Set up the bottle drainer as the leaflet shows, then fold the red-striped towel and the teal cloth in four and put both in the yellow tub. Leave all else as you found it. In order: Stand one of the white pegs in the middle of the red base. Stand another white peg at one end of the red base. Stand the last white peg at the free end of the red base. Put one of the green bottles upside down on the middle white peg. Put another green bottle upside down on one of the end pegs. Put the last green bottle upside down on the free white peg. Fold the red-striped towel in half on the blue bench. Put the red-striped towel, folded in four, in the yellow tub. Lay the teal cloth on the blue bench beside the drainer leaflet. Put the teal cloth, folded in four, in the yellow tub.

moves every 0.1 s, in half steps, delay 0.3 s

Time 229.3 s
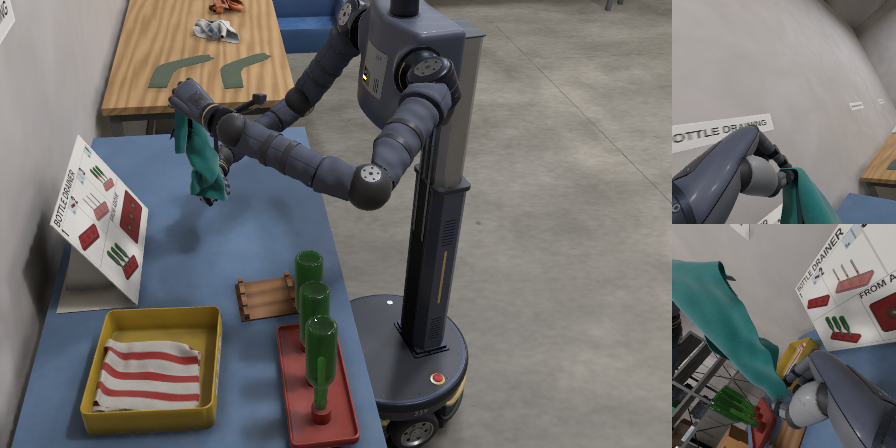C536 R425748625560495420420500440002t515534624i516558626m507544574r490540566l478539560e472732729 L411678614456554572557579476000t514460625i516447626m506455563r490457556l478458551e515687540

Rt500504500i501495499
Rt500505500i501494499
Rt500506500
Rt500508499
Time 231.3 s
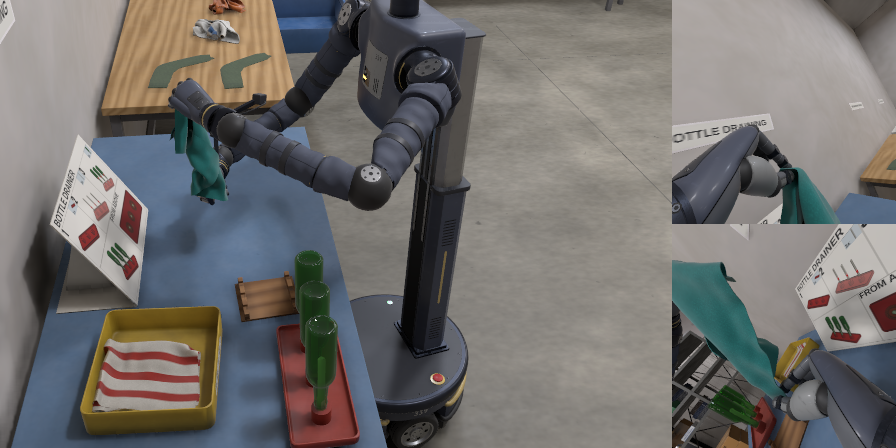C536 R425748625560495420420500440000t514537626i517552626m507544564r490540558l479540552e472732729 L411678614456554572557579476000t514460625i516447626m506455563r490457556l478458551e515687540

Rr500502499
hold
hold
hold
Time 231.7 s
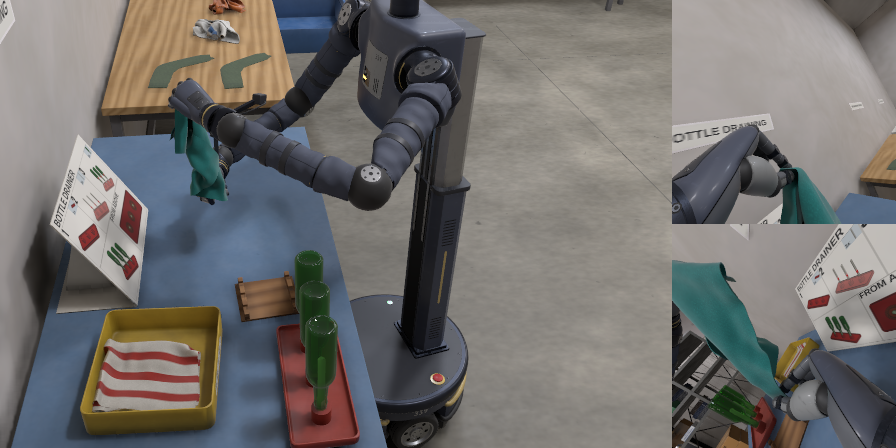C536 R425748625560495420420500440000t514537626i517552626m507545563r490541557l478541551e472732729 L411678614456554572557579476000t514460625i516447626m506455563r490457556l478458551e515687540

hold
hold
hold
hold
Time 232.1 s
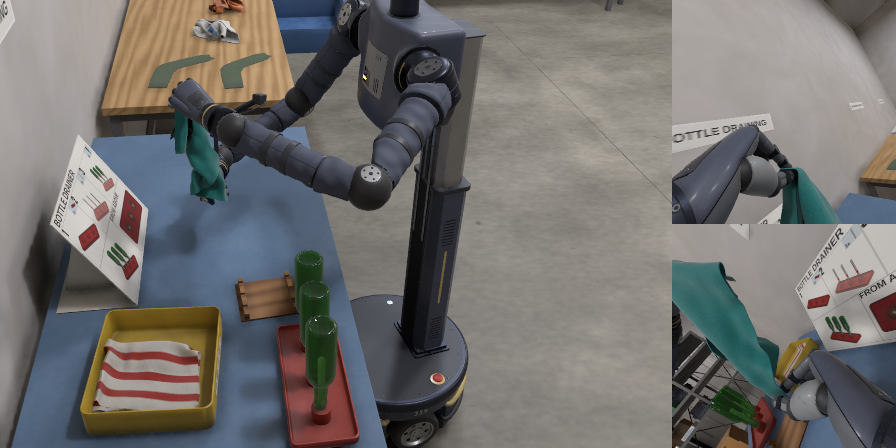C536 R425748625560495420420500440000t514537626i517552626m507545563r490543556l478541551e472732729 L411678614456554572557579476000t514460625i516447626m506455563r490457556l478458551e515687540

hold
hold
hold
hold
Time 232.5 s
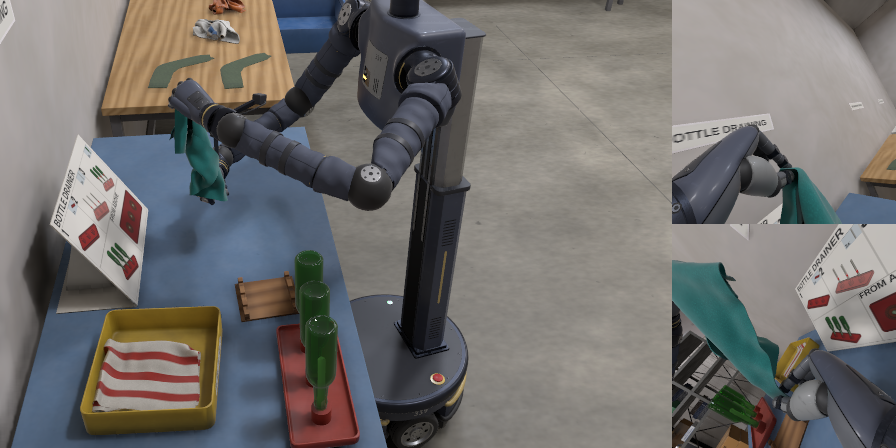C536 R425748625560495420420500440000t514537626i517552626m507545563r490543556l478541551e472732729 L411678614456554572557579476000t514460625i516447626m506455563r490457556l478458551e515687540

hold
hold
hold
hold
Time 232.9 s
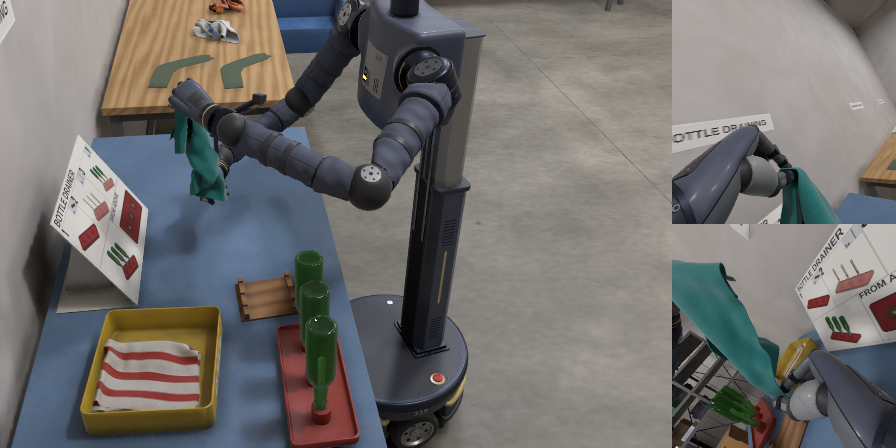C536 R425748625560495420420500440000t514537626i517552626m507545563r490543556l478541551e472732729 L411678614456554572557579476000t514460625i516447626m506455563r490457556l478458551e515687540

hold
hold
hold
hold
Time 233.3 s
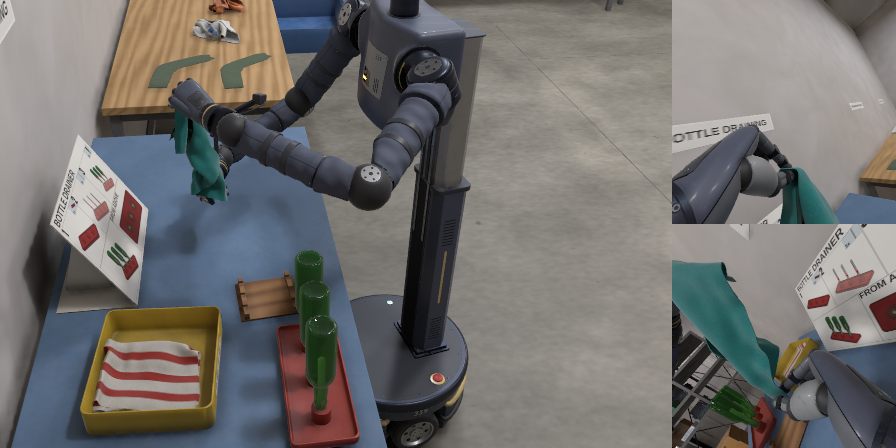C536 R425748625560495420420500440000t514537626i517552626m507545563r490543556l478541551e472732729 L411678614456554572557579476000t514460625i516447626m506455563r490457556l478458551e515687540

hold
R480492498501498512500 L517506504498502498500
R459484497505494524500 L533514510494504497500
R441478495508492533500 L546520512490504497500
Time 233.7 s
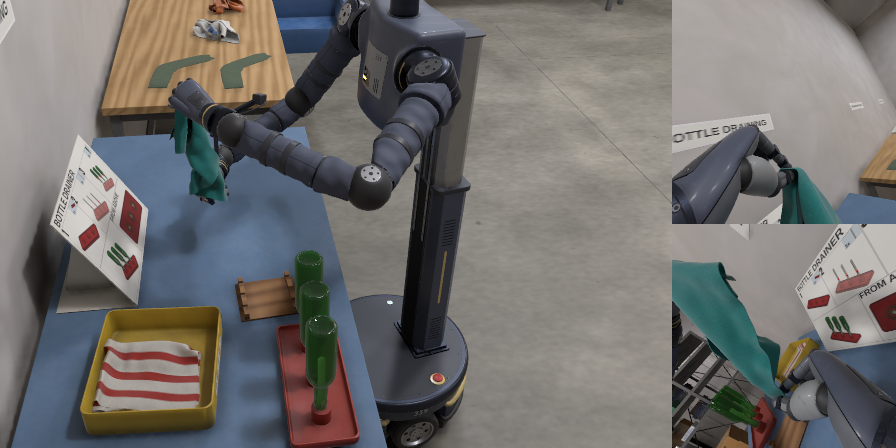C536 R425748625560495420420500440000t514537626i517552626m507545563r490543556l478541551e472732729 L411678614456554572557579476000t514460625i516447626m506455563r490457556l478458551e515687540

R431474494509490539500 L554522515490504497500
R429470495511490543500 L559524517488506498500
R433468496511490543500 L557524517488506498500
R441464499511490543500 L555522517490504497500e530468480
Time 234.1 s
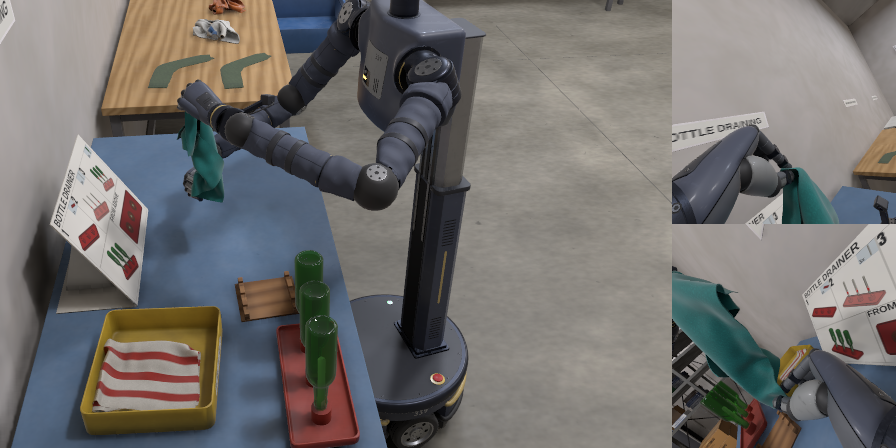C536 R417746624563507423423490437000t514537626i517552626m507545563r490543556l478541551e465728725 L417681616458558570558577472000t514460625i516447626m506455563r490457556l478458551e519686537

R450458502511490543500 L548522516490504497500
R460454505511488543500 L544522515489504495500
R467450508511488543500e466452504 L540522515489504495500
R475444511511490543500e472458520 L534522514492504497500
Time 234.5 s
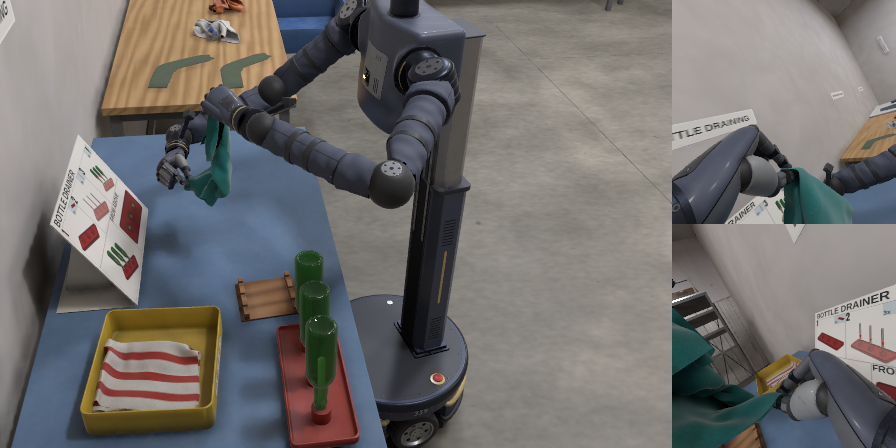C536 R402740624562534429435472430000t514537626i517552626m507545563r490543556l478541551e452717716 L430686619461564566558573464000t514460625i516447626m506455563r490457556l478458551e526680533

R482440514509490543500e479462527 L532522512492504497500
R486440514509490543500 L532522512492504497500
R486442516509490543500 L530520512492504499500
R486442514511490543500 L530522510492504497500
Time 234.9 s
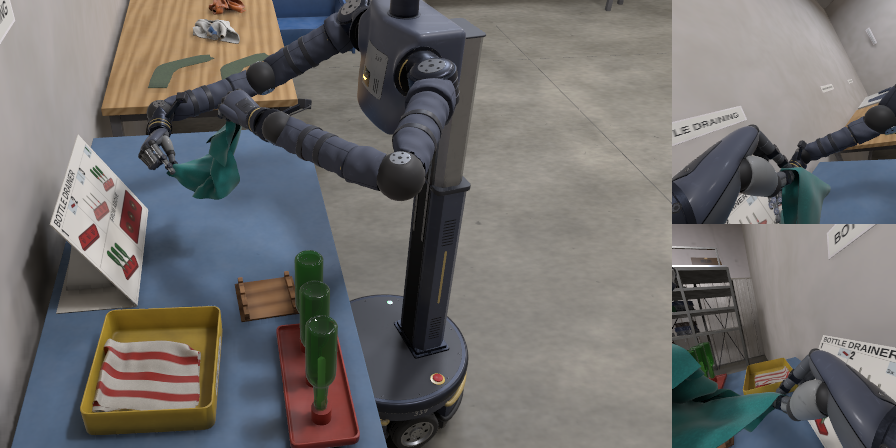C536 R394730625553558438453459422000t514537626i517552626m507545563r490543556l478541551e445706716 L438692622465570562559568457000t514460625i516447626m506455563r490457556l478458551e530675530

R486442514511490541500 L530520510492504497500
R489450511508490535500 L525518509492504499500
R493464509505492528500 L519514508494504499500t504473488
R495480507504496516500 L511506505
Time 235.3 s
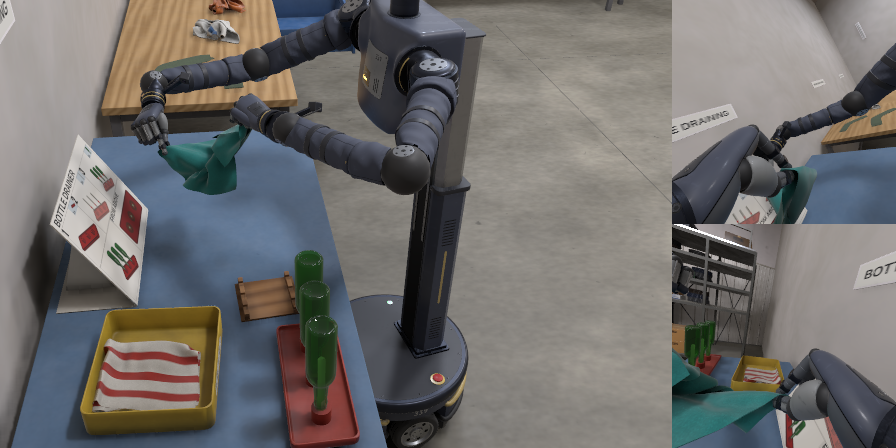C536 R390718629534577447475453416000t514537626i517552626m507545563r490543556l478541551e441699721 L445697625468574559559564451000t514460625i516447626m506455563r490457556l478458551e531670529

hold
L500500500
hold
hold
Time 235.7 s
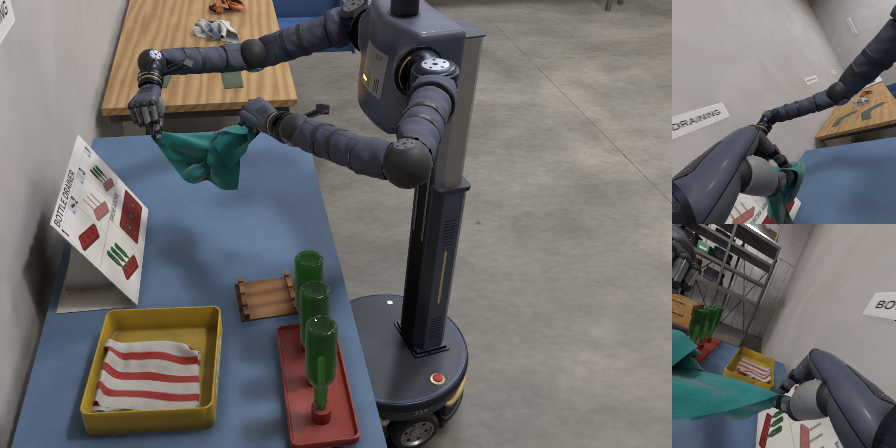C536 R388710631520586452489453412000t515537626i517552626m507545563r490543556l478541551e439693723 L450700626470577556558562447000t514460625i516447626m506455563r490457556l478458551e532667529

hold
hold
hold
hold
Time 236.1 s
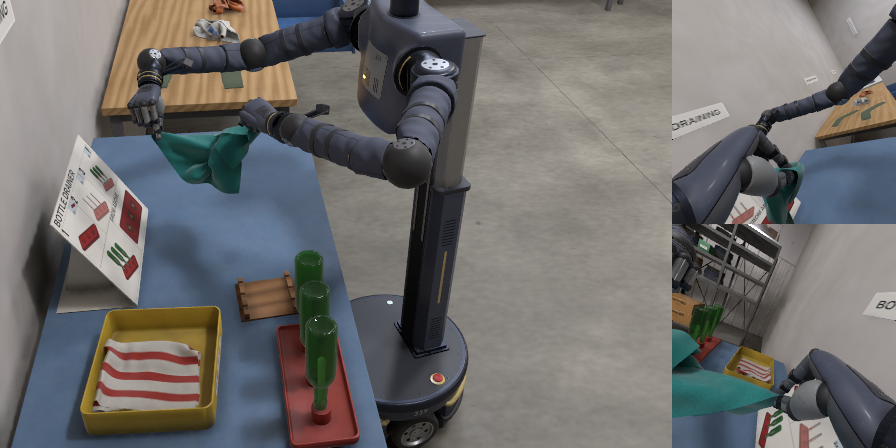C536 R388710631520586452489453412000t514537626i517552626m507545563r490543556l478541551e439693723 L450700626470577556558562447000t514460625i516447626m506455563r490457556l478458551e532667529

hold
hold
hold
hold
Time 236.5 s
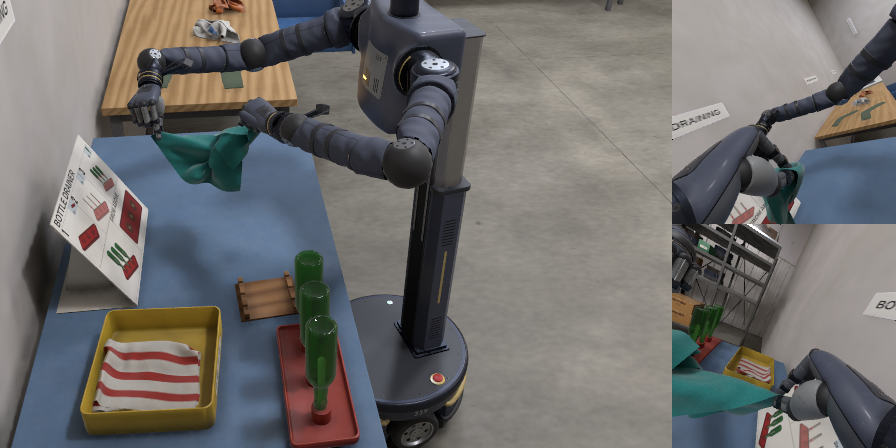C536 R388710631520586452489453412000t514537626i517552626m507545563r490543556l478541551e439693723 L450700626470577556558562447000t514460625i516447626m506455563r490457556l478458551e532667529

hold
hold
hold
hold
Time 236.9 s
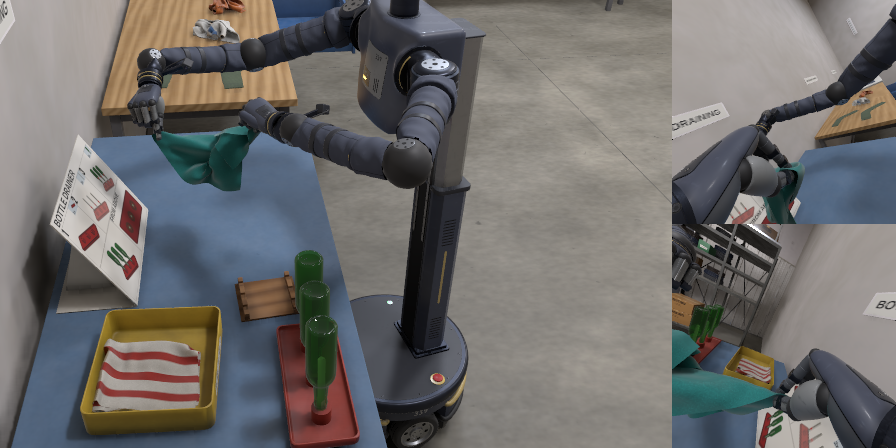C536 R388710631520586452489453412000t514537626i517552626m507545563r490543556l478541551e439693723 L450700626470577556558562447000t514460625i516447626m506455563r490457556l478458551e532667529

hold
hold
hold
hold
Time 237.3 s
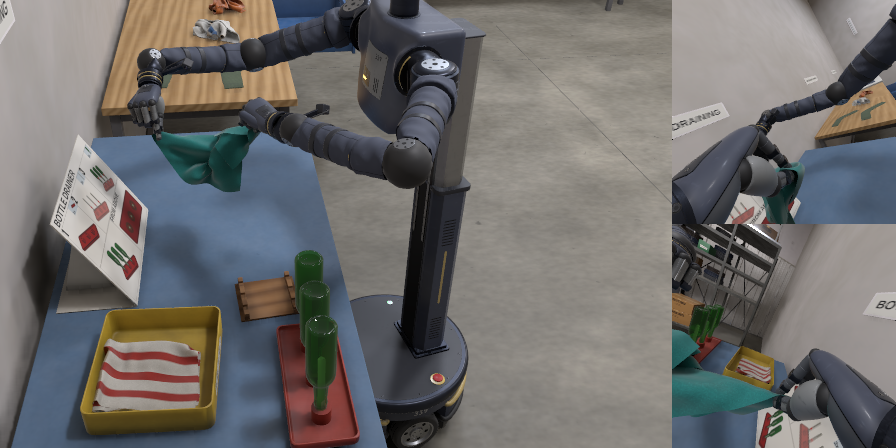C536 R388710631520586452489453412000t514537626i517552626m507545563r490543556l478541551e439693723 L450700626470577556558562447000t514460625i516447626m506455563r490457556l478458551e532667529

hold
hold
hold
hold
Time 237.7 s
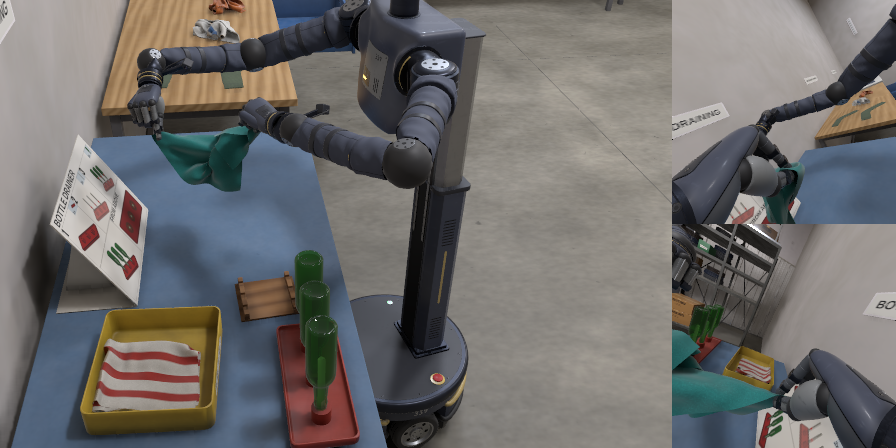C536 R388710631520586452489453412000t514537626i517552626m507545563r490543556l478541551e439693723 L450700626470577556558562447000t514460625i516447626m506455563r490457556l478458551e532667529

hold
hold
hold
hold
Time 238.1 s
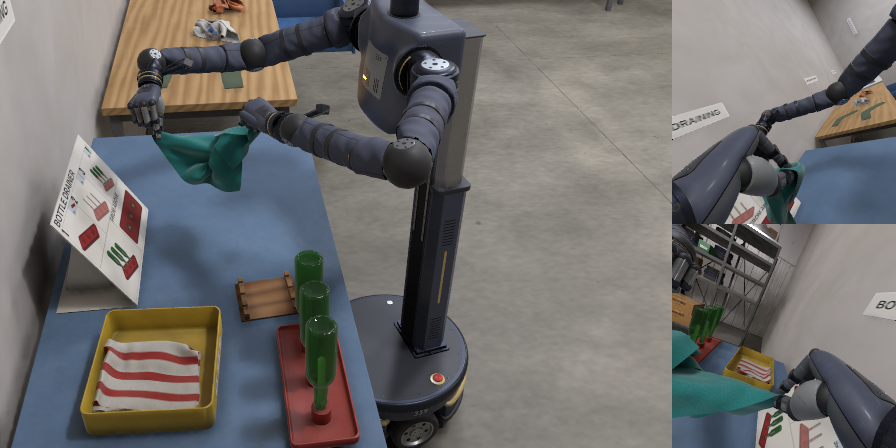C536 R388710631520586452489453412000t514537626i517551626m507545563r490543556l478541551e439693723 L450700626470577556558562447000t514460625i516447626m506455563r490457556l478458551e532667529

hold
hold
hold
hold
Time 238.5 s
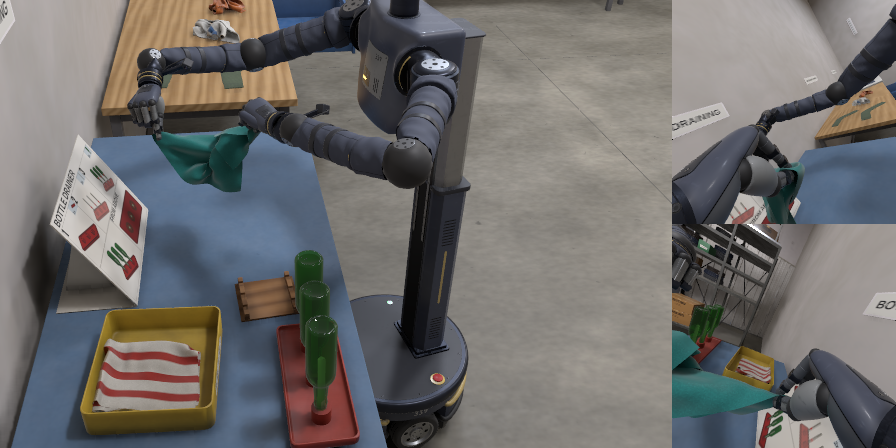C536 R388710631520586452489453412000t514537626i517551626m507545563r490543556l478541551e439693723 L450700626470577556558562447000t514460625i516447626m506455563r490457556l478458551e532667529

hold
hold
hold
hold
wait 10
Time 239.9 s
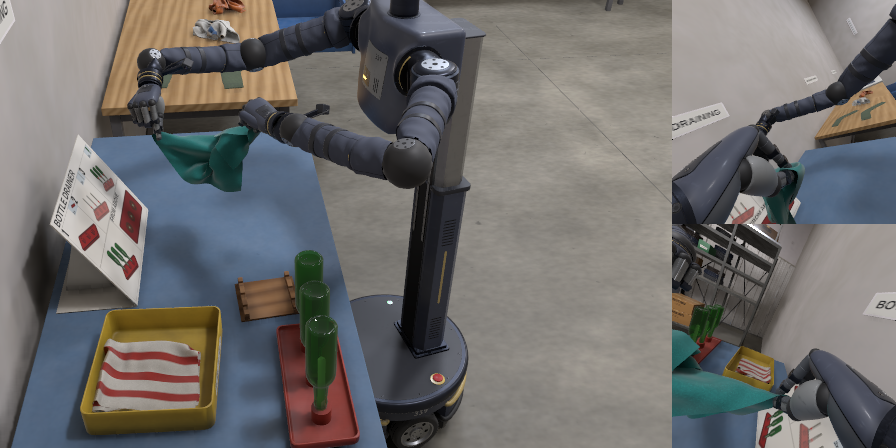C536 R388710631520586452489453412000t514537626i517551626m507545563r490543556l478541551e439693723 L450700626470577556558562447000t514460625i516447626m506455563r490457556l478458551e532667529

hold
hold
hold
hold
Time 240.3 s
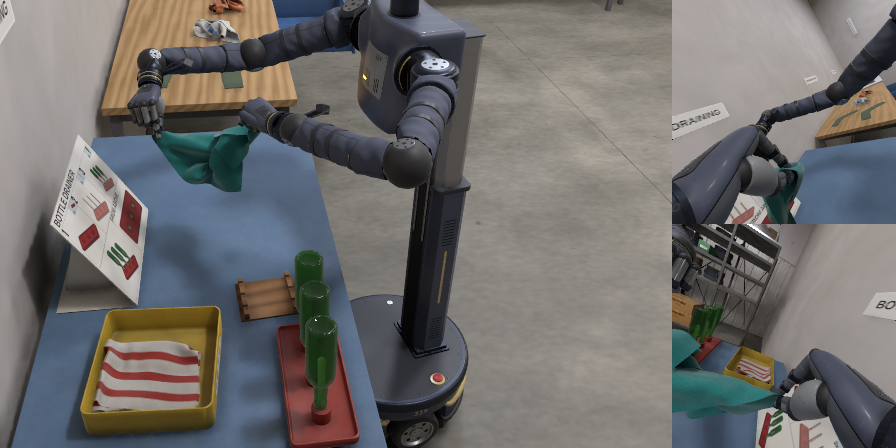C536 R388710631520586452489453412000t514537626i517551626m507545563r490543556l478541551e439693723 L450700626470577556558562447000t514460625i516447626m506455563r490457556l478458551e532667529

hold
hold
hold
hold
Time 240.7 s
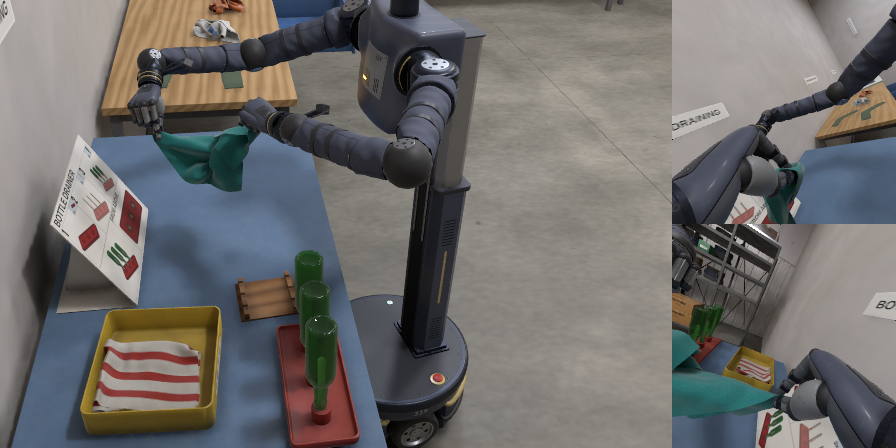C536 R388710631520586452489453412000t514537626i517551626m507545563r490543556l478541551e439693723 L450700626470577556558562447000t514460625i516447626m506455563r490457556l478458551e532667529

hold
hold
hold
hold
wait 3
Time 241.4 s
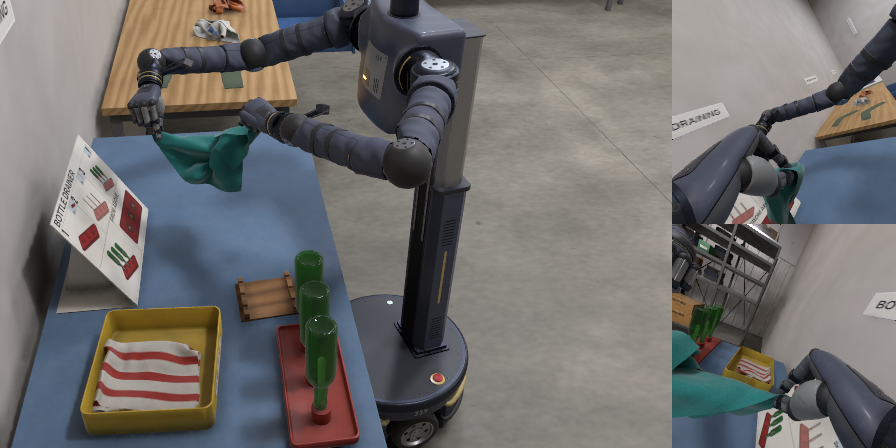C536 R388710631520586452489453412000t514537626i517551626m507545563r490543556l478541551e439693723 L450700626470577556558562447000t514460625i516447626m506455563r490457556l478458551e532667529

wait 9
R510482499500504500500 L502510504
R520464500502508500500 L505524507500500498500
R529446503504512501500e499480542 L509536511502502498500
R534432502504516501500e498470549 L510544513504502498500
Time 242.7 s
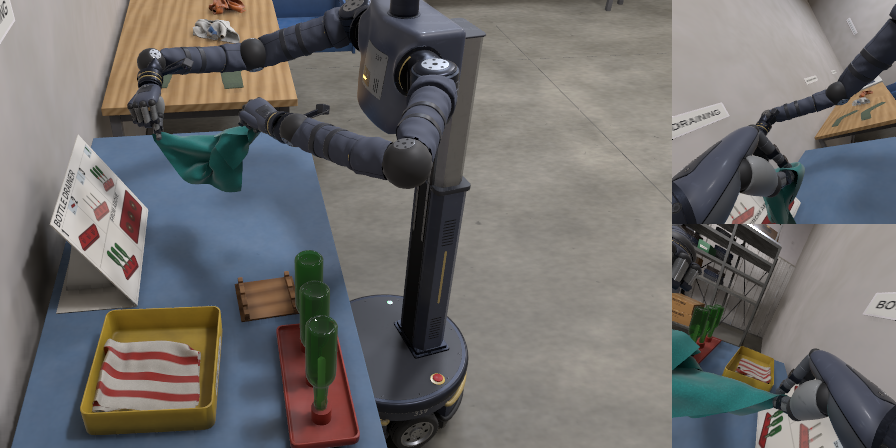C536 R388709631520586452489453412000t514537626i517551626m507545563r490543556l478541551e439693723 L450700626469577556558562447000t514460625i516447626m506455563r490457556l478458551e532667529

R540426501504518500500 L508552513504502498500
R543428503506518499500 L501554512502502498500
R545432505506520499500 L489560507502502498500
R545438507506520499500 L478562505
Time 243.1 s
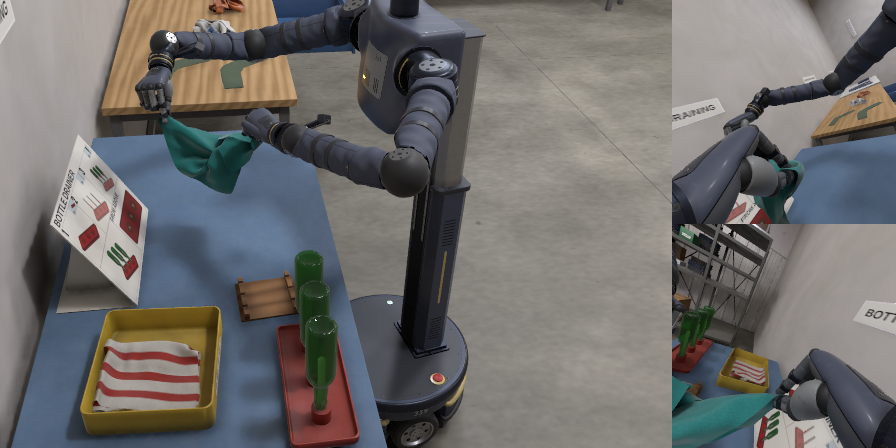C536 R394697631514587453480456413000t514537626i517551626m507545563r490543556l478541551e439690732 L451709629472576558559562447000t514460625i516447626m506455563r490457556l478458551e531673530

R546444510506518499500 L470564502
R546452512506518499500 L464560500e489562528
R537462509504516500500 L468552500e489548526
R527470507502512500500 L476540501i505528487
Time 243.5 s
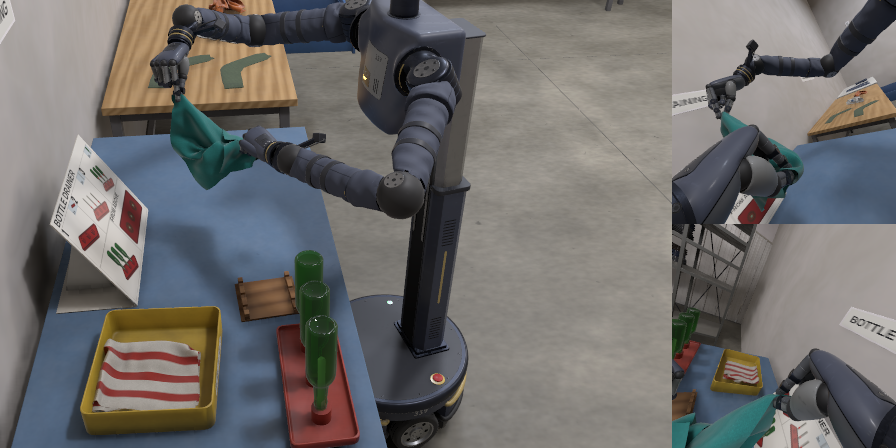C536 R404682633507589455467460415000t514537626i517551626m507545563r490543556l478541551e439682740 L448722631473576559559562447000t514460625i516447626m506455563r490457556l478458551e530688533

R515484504502506500500 L488522499t503483493i503518492m500500503r500501502l500501501
L496506499t502502498i500496499m500501506r500501503l500501503
Lt501515499i498484499m500501510r500502508l501503506
Lt499518500i496482499m500501508r500501505l501502507
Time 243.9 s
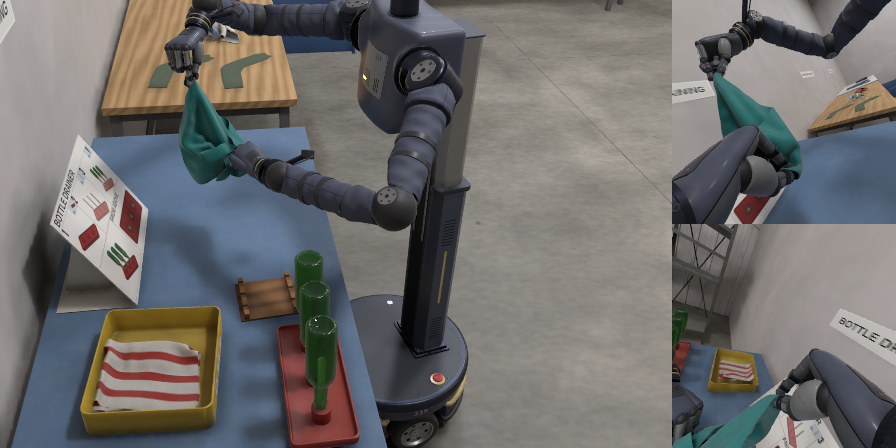C536 R411675635502590457458462418000t514537626i517551626m507545563r490543556l478541551e439675745 L442732631473576559559562447000t514460625i517447626m506455563r490457556l478458551e528699539

Lt500516501i497485500m500500506
Lt500506501i499494500m500500502r500500502
Li500499500l500500501
R502500500 L502500498t500502500i500498500r500500502
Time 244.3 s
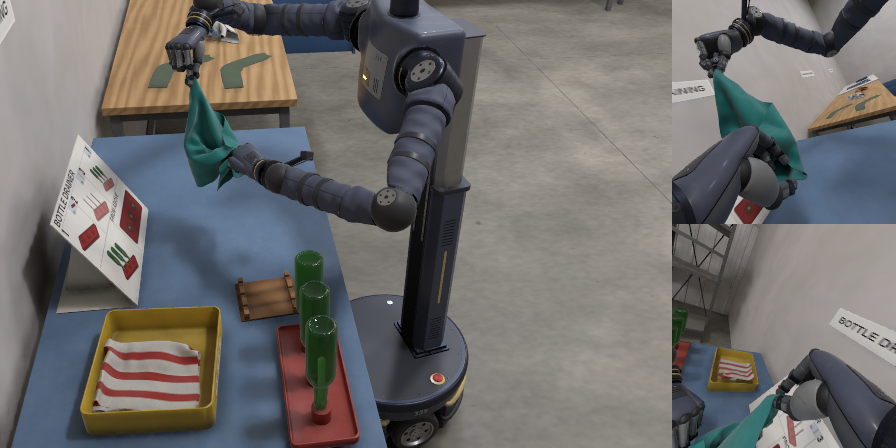C536 R411675635502591458458462417000t514537626i517551626m507545563r490543556l478541551e439675745 L442732631473576559559562447015t515474624i516432625m506457573r490459563l479461558e528700539

L510500485502500500500t500503500i500497500r500500502
L518498470504500498500
L529496454506498497500t500502500
L535494443508498497500
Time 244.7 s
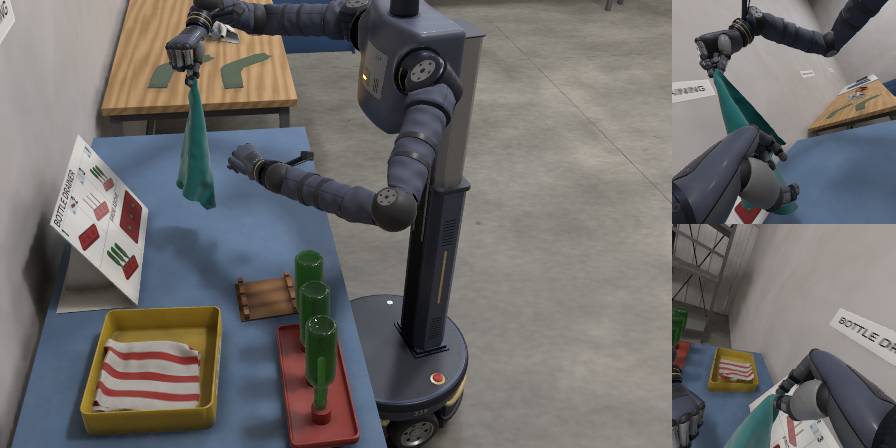C536 R411675635502591458458462417000t514537626i517551626m507545563r490543556l478541551e439675745 L442732630473576559559562447021t515478625i515428625m506457574r491459565l479461559e528700539

L539496439508498497500
L537496439508500497500e563494488
L537496439509500495500e557488489
L535496441509498495500
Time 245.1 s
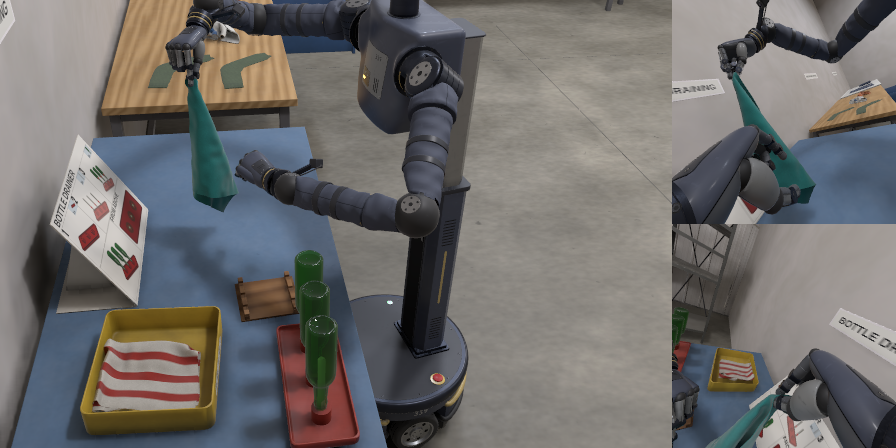C536 R411675635502591458458462417000t514537626i517551626m507545563r490543556l478541551e439675745 L449731619474574562561563451024t515480624i515426625m506457574r491460566l479461559e540702537

L530496452506498497500
L522496465504500498500e534500500
L512498480
L503502494502500500500
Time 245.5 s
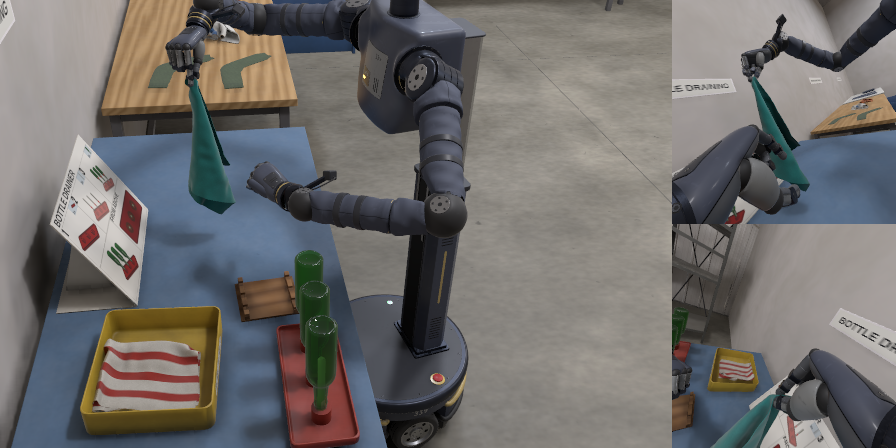C536 R411675635502591458458462417000t514537626i517551626m507545563r490543556l478541551e440675745 L457730606475570566563564456024t515481624i515426625m506457574r491460566l479461559e553700535

L498500500
hold
hold
hold
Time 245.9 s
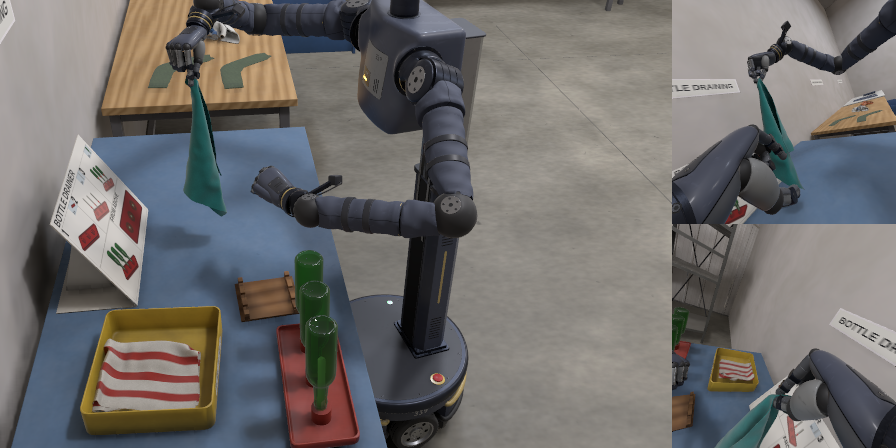C536 R411675635502591458458462417000t514537626i517551626m507545563r490543556l478541551e439675745 L459730603475569568563564457024t515481624i515426625m506457574r491460566l479461559e558700535

hold
hold
hold
hold
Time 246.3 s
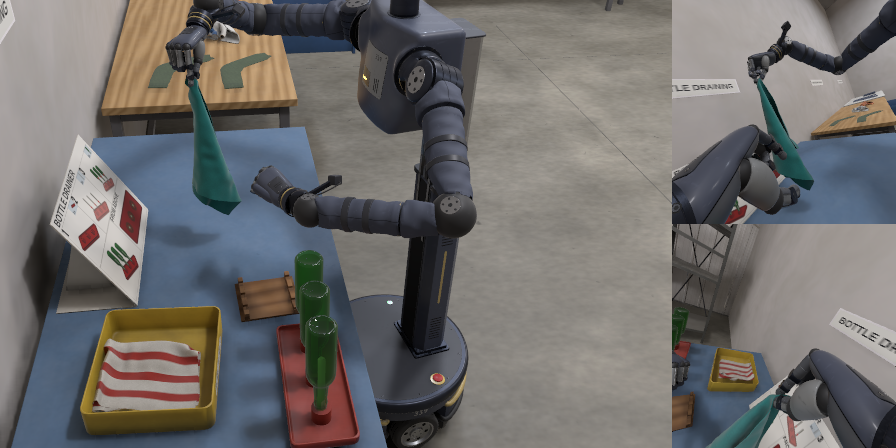C536 R411675635502591458458462417000t514537626i517551626m507545563r490543556l478541551e439675745 L459730603475569568563564457024t515481624i515426625m506457574r491460566l479461559e558700535

hold
hold
hold
hold
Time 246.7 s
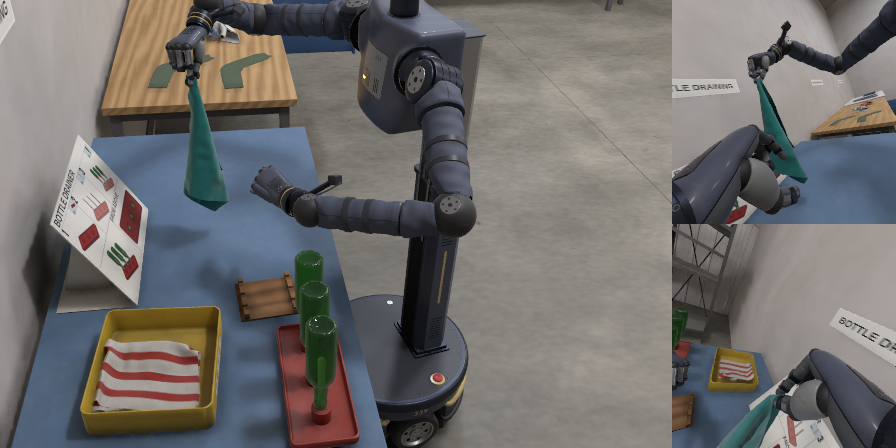C536 R411675635502591458458462417000t514537626i517551626m507545563r490543556l478541551e439675745 L459730603475569568563564457024t515481624i515426625m506457574r491460566l479461559e558700535

hold
hold
hold
hold
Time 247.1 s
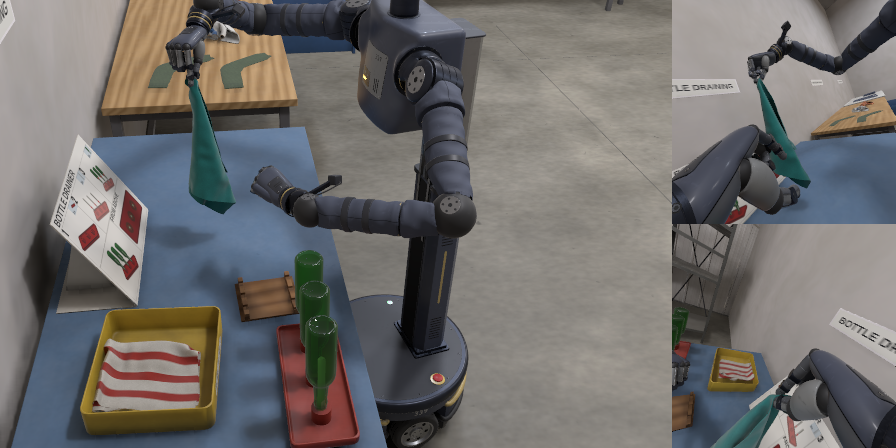C536 R411675635502591458458462417000t514537626i517551626m507545563r490543556l478541551e439675745 L459730603475569568563564457024t515481624i515426625m506457574r491460566l479461559e558700535

hold
hold
hold
hold
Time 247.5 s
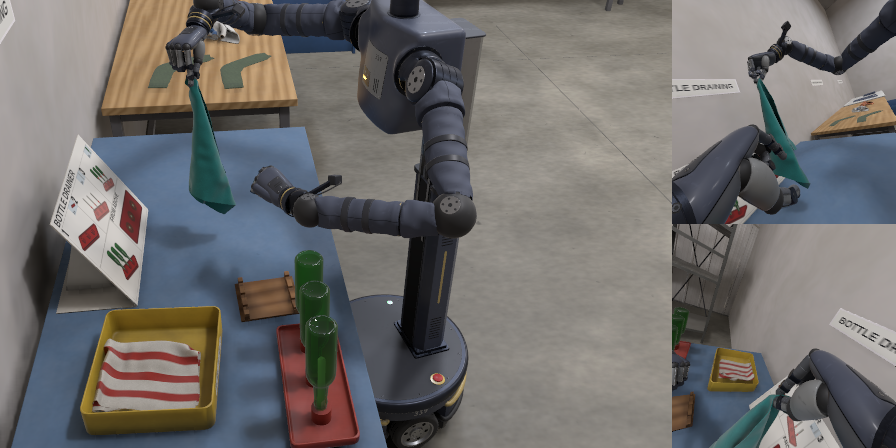C536 R411675635502591458458462417000t514537626i517551626m507545563r490543556l478541551e439675745 L459730603475569568563564457024t515481624i515426625m506457574r491460566l479461559e558700535

hold
hold
hold
hold
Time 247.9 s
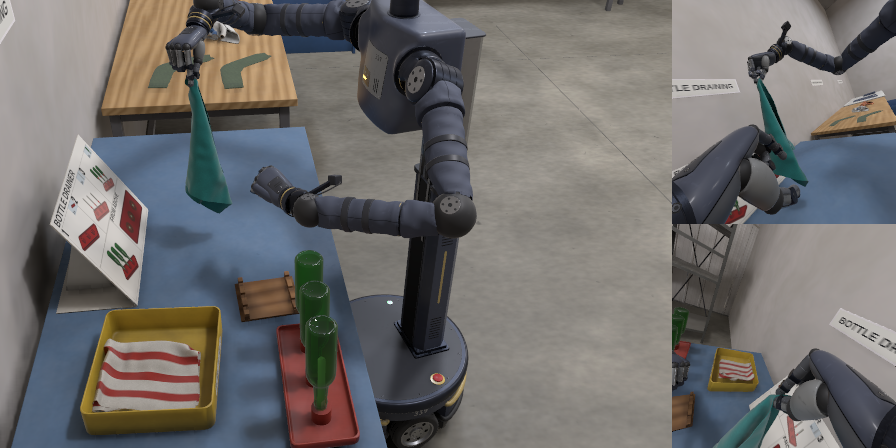C536 R411675635502591458458462417000t514537626i517551626m507545563r490543556l478541551e439675745 L459730603475569568563564457024t515481624i515426625m506457574r491460566l479461559e558700535

hold
hold
hold
hold
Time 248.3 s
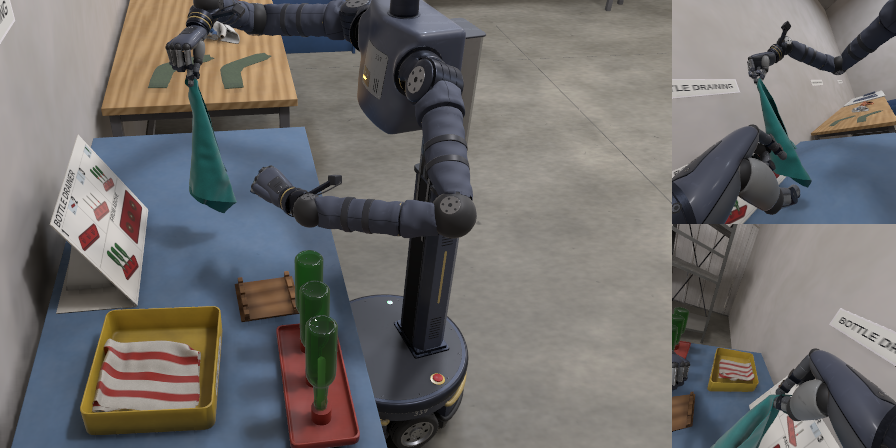C536 R411675635502591458458462417000t514537626i517551626m507545563r490543556l478541551e439675745 L459730603475569568563564457024t515481624i515426625m506457574r491460566l479461559e558700535

hold
hold
hold
hold
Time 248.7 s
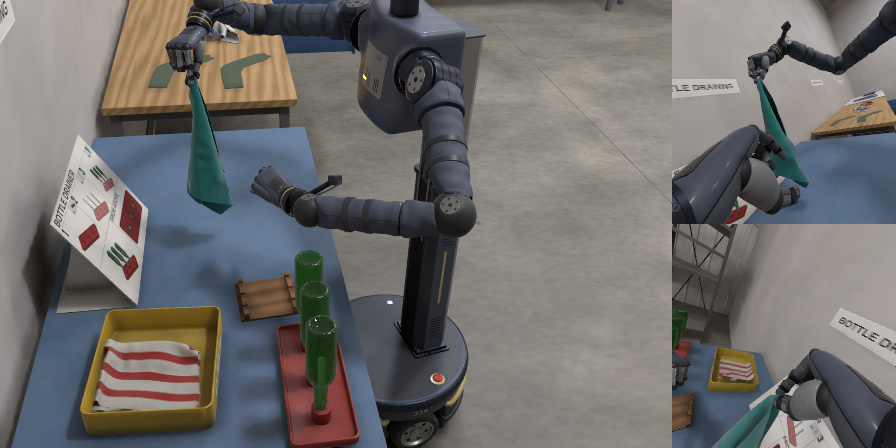C536 R411675635502591458458462417000t514537626i517551626m507545563r490543556l478541551e439675745 L459730603475569568563564457024t515481624i515426625m506457574r491460566l479461559e558700535

hold
hold
hold
hold
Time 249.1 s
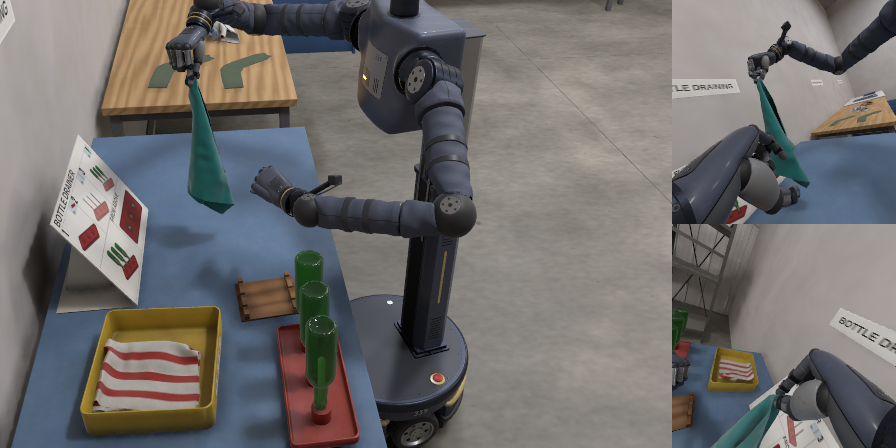C536 R411675635502591458458462417000t514537626i517551626m507545563r490543556l478541551e439675745 L459730603475569568563564457024t515481624i515426625m506457574r491460566l479461559e558700535

hold
hold
hold
hold
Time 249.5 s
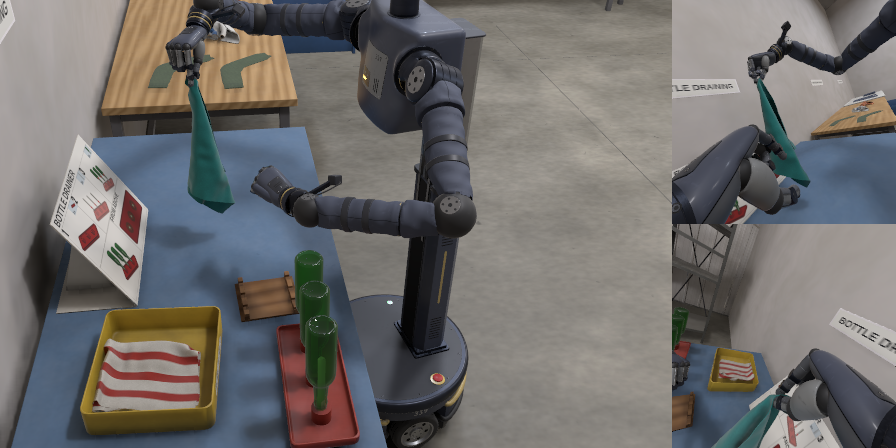C536 R411675635502591458458462417000t514537626i517551626m507545563r490543556l478541551e439675745 L459730603475569568563564457024t515481624i515426625m506457574r491460566l479461559e558700535

hold
hold
hold
hold
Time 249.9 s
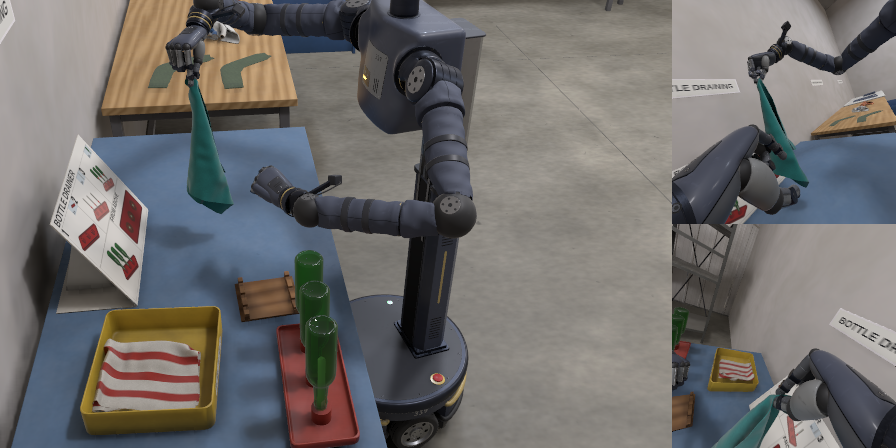C536 R411675635502591458458462417000t514537626i517551626m507545563r490543556l478541551e439675745 L459730603475569568563564457024t515481624i515426625m506457574r491460566l479461559e558700535

hold
hold
hold
hold
hold
